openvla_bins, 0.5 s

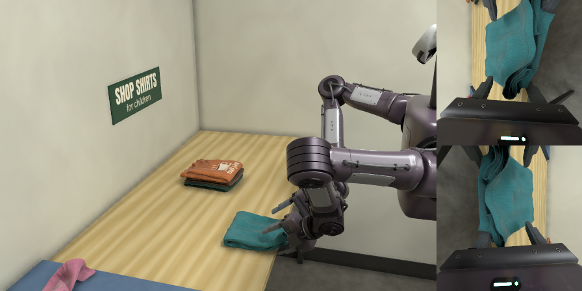R 212 249 1395, -80 52 29, -57 -81 -11, 70. L 169 293 1282, -69 41 60, 57 81 11, 70. Base. Camera 1539, -4 -94 -35

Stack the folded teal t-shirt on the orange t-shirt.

133 128 126 128 128 127 112 133 128 126 128 128 128 112 128 128 128
